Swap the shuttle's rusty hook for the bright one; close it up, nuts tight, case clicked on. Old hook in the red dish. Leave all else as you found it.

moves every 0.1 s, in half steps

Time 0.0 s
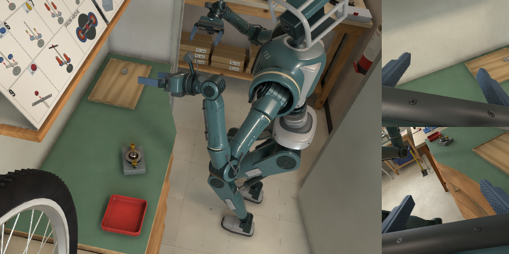C546 R538712589468534412409513538110e616735653 L486672470411524540546540579110e555730429

R500500500500500500460 L500500500500500500460
R499502484501500501460 L501510504499496490460
R498504460503500500460 L503526514496492476460
R495506432506500500460 L505542526495488460460
R492508414508500500460 L508554534494484450460
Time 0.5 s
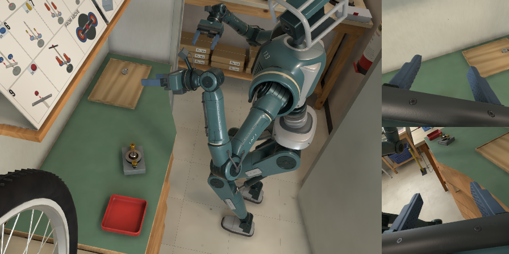C546 R538713579468536413409512539075e614736652 L487679474416542534549533581073e555724425

R490508415507500502460 L508552531492482452460
R490506435506502503460 L508542523494486465466
R490504449504502501460 L507532519496488476500e517422472
R487504455504500501460 L505528520496490479500e512428480
R480506444506500500460 L507534521498488477500e487458501
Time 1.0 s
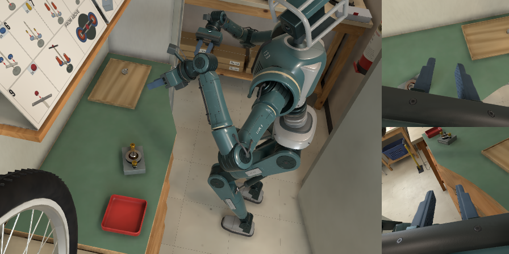C546 R535714563467540415409509540030e604736647 L489689479428566520545523586034e557701417

R466508427506500500465 L507544527498482475500
R449508413508500500500 L506554535499478476500e437526547
R434508411510500502500 L506552541500478483500e453514537
R422510411510502502500 L509552538504478493500
R410512412508502500500 L506552538508476500500
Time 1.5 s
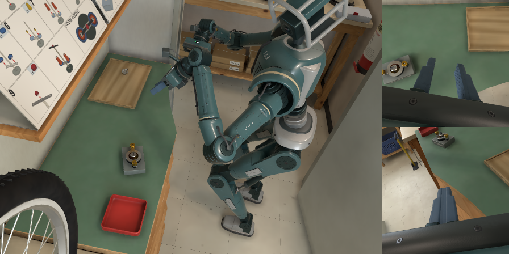C546 R519717541466547418409505540000e584733633 L490702488435576508530516594034e546704425

R397510416508502500500 L502550540514476509500
R385510419508500503500 L501550541518478516500
R387510423508500503500 L504544538520480517500
R399510436507502502500 L502536531520482517500
R417508452506502500500 L500528525515486516500
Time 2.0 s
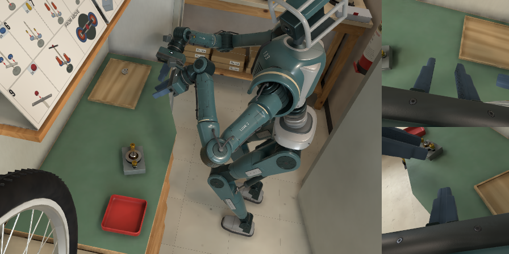C546 R492719522466552422409501541000e566722609 L490713497424565506511504599034e544711428

R441506468504502501500 L501520518511492512500
R466502482 L501510510508496506500
R485502495
R494500500
L499500501
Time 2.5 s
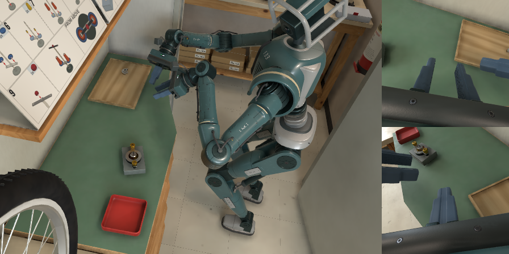C546 R486720518465553423409500541000e563717601 L490715499422562506508500600034e545714429

hold
L500500500
B501502504
B504507516
B509515534
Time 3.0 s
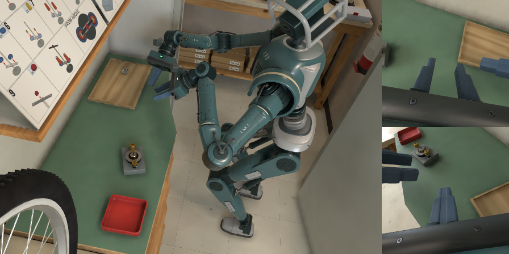C546 R485720513467553422408500539000e561717600 L490715494421562504505500600034e546714427

L497502497500500500500 B514522550
B517527561
B517529564
B516527560
B513522549
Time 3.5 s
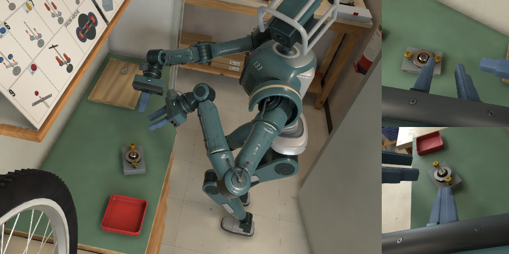C546 R480720473485553417402500518000e537717574 L489715455422562488484500599034e557714402

B509514533
hold
hold
hold
hold
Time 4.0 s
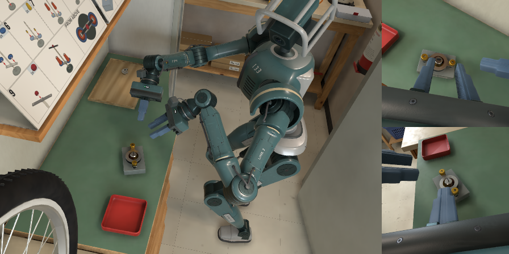C546 R481720466488553416401500515000e532717567 L490715449423562485480500598034e562714396

hold
hold
hold
R500506500 L500506500
R500520500e500520500 L500520500e501518499
R500538500e500538500 L500538500e500538500
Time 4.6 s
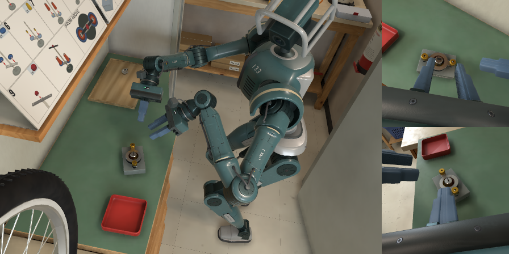C546 R481721466488553416401500515000e532718567 L490716449423562485480500598034e562715396

R500548500e500548500 L500548500e500548500
R500542500e500542500 L499542499e500544500
R500532500e499534499 L500532500e497538500
L500516500
hold
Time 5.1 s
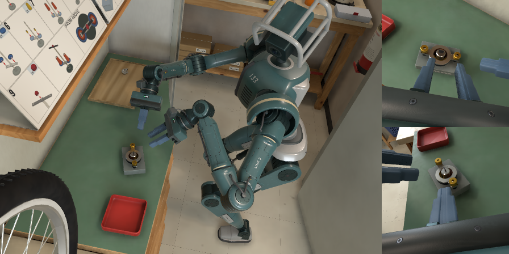C546 R480731466488553416401500515000e532728567 L490726448423562484480500598034e561725396

hold
hold
hold
R502530476 L472520491
R504556452 L445540481
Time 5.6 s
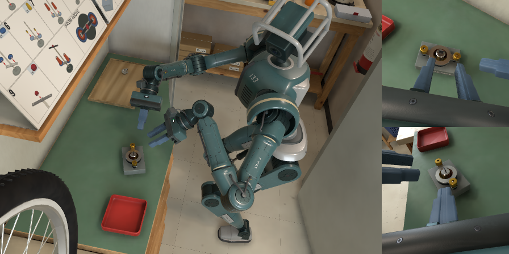C546 R481732464487553416401500515000e532728566 L488727448423562484480500598034e562725396

R504566446500498500500 L431552475500498500500
R502554462 L438548479
R500542480 L456542489
R499528493 L477534494
R500516500 L492522497
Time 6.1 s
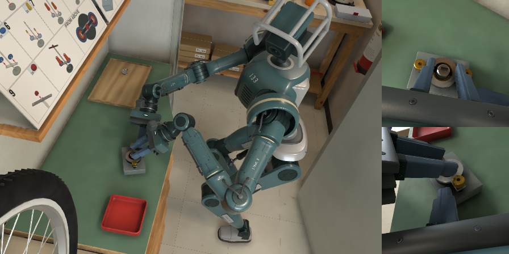C546 R481744455488552415401500514000e535732558 L475739443423562484479500598034e562730397

R500518503503500500500 L496514499
hold
hold
hold
L499502499500500500466
hold
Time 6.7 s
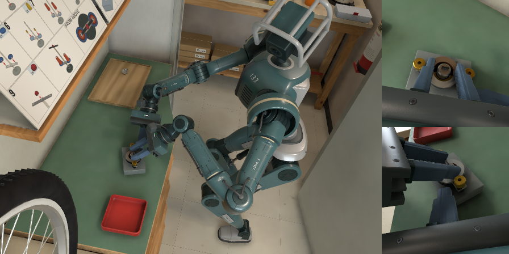C546 R481744455488551415401499514000e535732558 L475740443423561484479500598033e563730397

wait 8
L497502500
hold
hold
L497498500
L497494500
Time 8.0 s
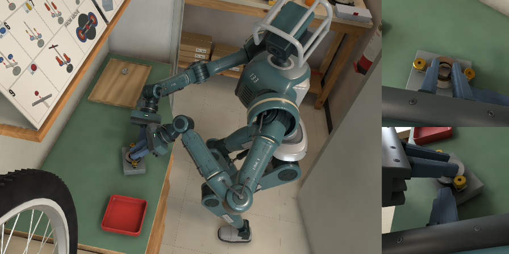C546 R481744455488551415401499514000e535732558 L475740443423562484479500598021e562730397

L497488500
L497482500
L499482501
L499480499
L499476499
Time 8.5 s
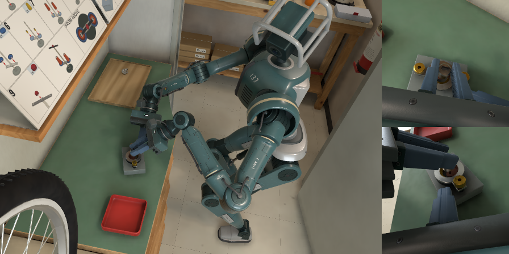C546 R481744455488551415401499514000e535732558 L474735443423561484479500598021e561729398

L499476499
hold
L499496499
hold
hold
R497508503 L534512515
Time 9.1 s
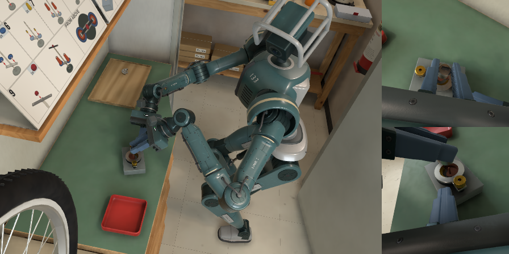C546 R481744455488551415401499514000e535732558 L475733444423561484479500598021e560729398

R497494503 L565524529
R499474501 L577540534
R501456504501500499540 L566552528
R514464526500500500540 L545554521
R527482554500502500540 L527548513
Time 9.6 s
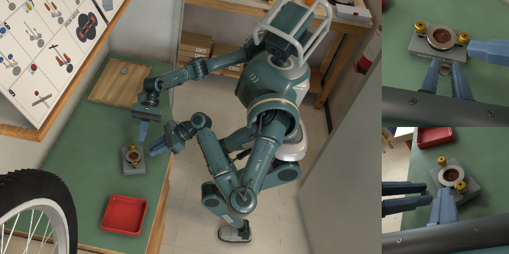C546 R483738459488553416401500514000e533729561 L490744451423561484479500598021e566730396

R542496581501502499540 L511532506
R548496590501500499540e508540595 L504518501
R536498563500500500540 L500508500
R515498524500500500537
hold
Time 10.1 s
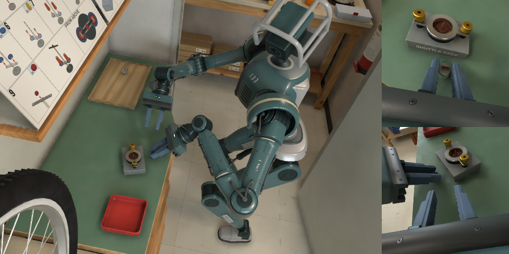C546 R491737474487553416401500515031e534736578 L491747451423561484479500598021e568732396

hold
hold
R500500500
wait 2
R522498543 L499502499500500500513
R547496586
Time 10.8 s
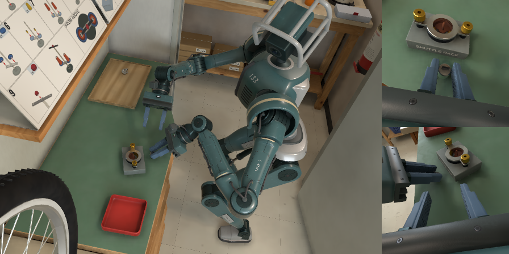C546 R492737476488554417401500515050e535737581 L491748451423562484479500598027e568732396

R558494608501502499500 L500492500
R559494607 L501484501
R559494607503500500500 L500474500
R560494609 L497470500497504497493
R560494609501500499500 L492474491479520481500
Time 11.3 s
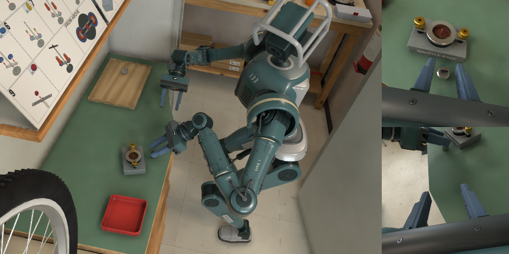C546 R507735504486555417401499516050e544741608 L491743451423562484480501598034e566730396

R559496607501502499500 L486484483460540464500
R559496607 L482490478454554455500
R559496607501500499500 L481492477456560454500
R560496606501500499500 L479494476460564455500
R559494607503500500500 L481496477463566456500
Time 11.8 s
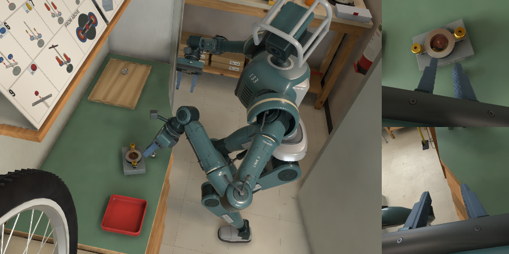C546 R522734531485555418402500518050e564740633 L487740445444582489532534589027e560723397

R559494607503500500500 L481496477467568457500
R558496606e626450576 L481496477471570458500
R551496587501500499500 L485496481479560467500
R543496573 L488496484486552474500
R536498566501500499500 L489498486489546477500e477478511
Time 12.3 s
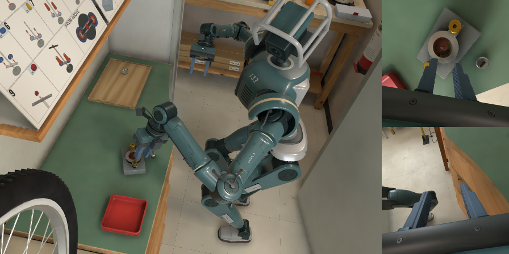C546 R535732553485556419402500518050e593726651 L483739441467594493579531553027e552720401

R534498556e594362531 L489496486490542479500e484474507
R528498540e575318514 L490496487493536481500e487472504
R518498527503498500500e547334497 L492496489496532484500e487476507
R511500528e537392486 L492498489496532484500e489480508
R515500530e536434485 L492496491497534483500e487478510
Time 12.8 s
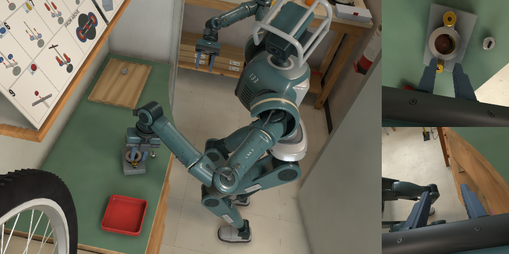C546 R542732566485558420402500518050e610690653 L480738437484599497597517517027e547713402

R515498530 L492496489499538482500e484474510
R516498529500500500500 L490496487499544479500e481464512
R511500520 L490496487499540482500e480466514
R506500509 L493496490500530486500e487472510
L497498494502516493500e493482504
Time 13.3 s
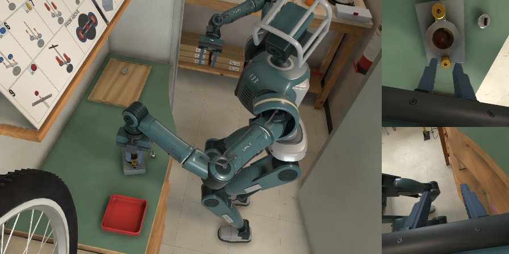C546 R545731571485557419402500519050e617683650 L478737434499600500599501485027e543706405

hold
hold
L500500500500500500500
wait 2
L500510500
L501526499
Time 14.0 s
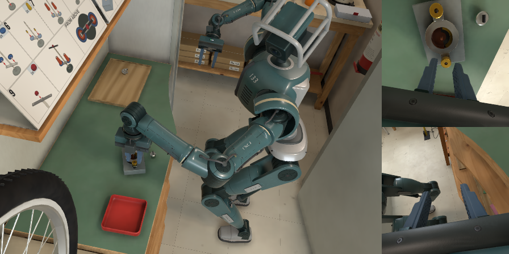C546 R545731571485557419402500519050e617683651 L478737434500600500598500482027e543705405

L501530499
L501524499
L500512500
hold
hold
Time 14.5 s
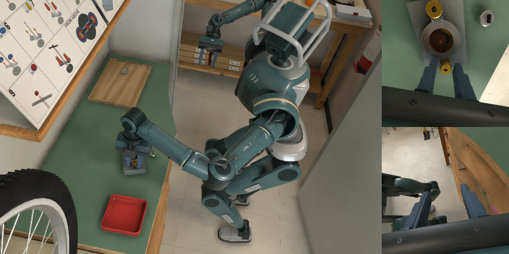C546 R545731571485557419402500519050e617683651 L478742434500600500598500482027e544707405

L500500500500500500473
hold
hold
hold
hold
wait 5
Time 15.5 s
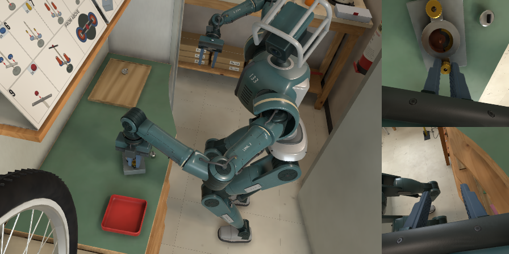C546 R545731571485557419402500519050e617683651 L478742434500600500598500482016e544707405

L500500500500456500500
L500502500499412501500
L500502500499388501500
L500504500499388501500
L500504500499388501500
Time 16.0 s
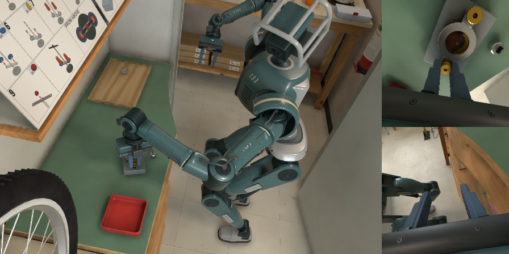C546 R545731571485557419402500519050e617683651 L478742434500600500587500550016e544707405

L500504500499388501500
L500504500499388501500
L500504500499386501500
L500502500499388501500
L500502500499388501500
